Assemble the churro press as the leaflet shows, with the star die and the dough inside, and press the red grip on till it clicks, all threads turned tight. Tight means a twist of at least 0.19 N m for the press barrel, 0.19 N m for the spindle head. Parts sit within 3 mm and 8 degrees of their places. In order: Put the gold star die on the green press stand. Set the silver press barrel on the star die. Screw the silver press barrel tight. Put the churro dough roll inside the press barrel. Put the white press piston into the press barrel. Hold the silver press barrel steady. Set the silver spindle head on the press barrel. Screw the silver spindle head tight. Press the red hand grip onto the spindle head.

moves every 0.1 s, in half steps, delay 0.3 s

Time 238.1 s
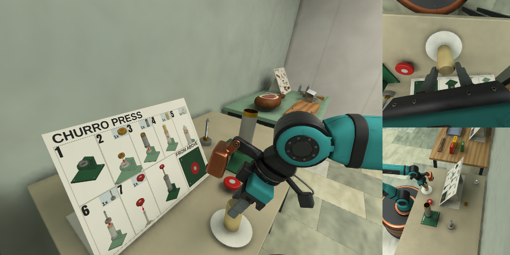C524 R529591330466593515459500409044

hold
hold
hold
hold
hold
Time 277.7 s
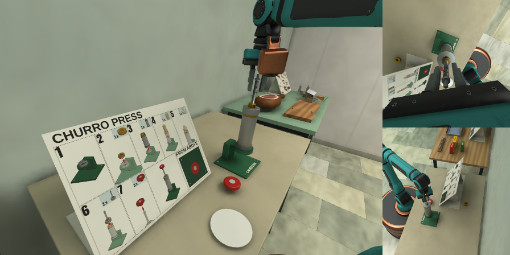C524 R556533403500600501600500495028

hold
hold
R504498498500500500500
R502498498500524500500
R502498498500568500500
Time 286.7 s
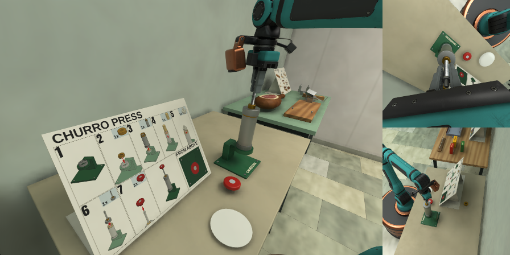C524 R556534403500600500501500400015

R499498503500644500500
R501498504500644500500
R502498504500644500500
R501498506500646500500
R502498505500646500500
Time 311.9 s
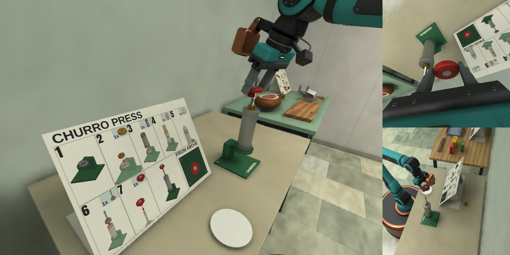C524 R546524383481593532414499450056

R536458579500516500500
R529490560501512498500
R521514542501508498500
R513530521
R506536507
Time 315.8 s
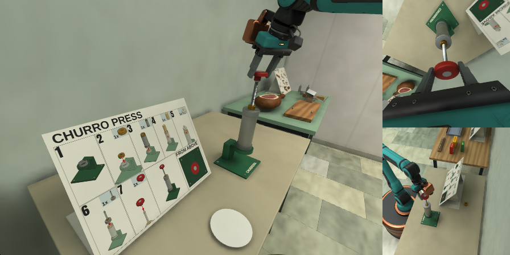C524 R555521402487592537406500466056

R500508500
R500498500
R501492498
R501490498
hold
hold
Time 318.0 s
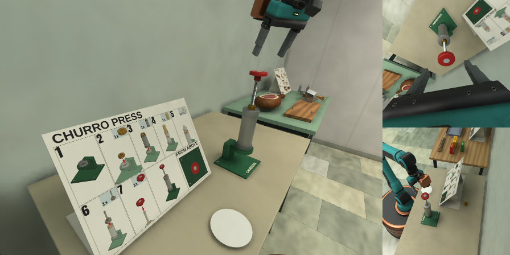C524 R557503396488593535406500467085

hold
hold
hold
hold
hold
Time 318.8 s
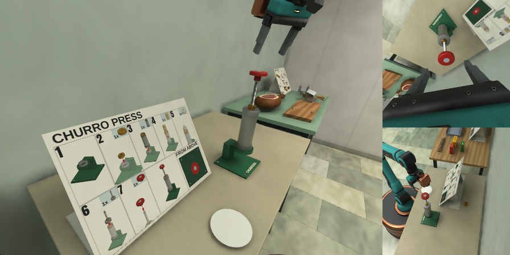C524 R557502396488593535406500467085

done
